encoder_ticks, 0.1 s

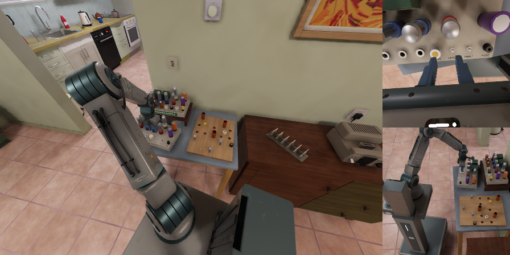R joints 21 39 -33 106 30 44 16, 403 -358 132, 0 0 -100, -100 -5 0, 32. Torso joints 541. Base. Head -67 47. Camera -45 77 772, 27 -63 -73, -92 -40 0
2290,2492,1671,3259,2392,2543,2230,32,541,0,0,2048,1291,2583

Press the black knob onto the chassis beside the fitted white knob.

2336,2453,1658,3297,2374,2543,2174,32,541,0,0,2048,1292,2583
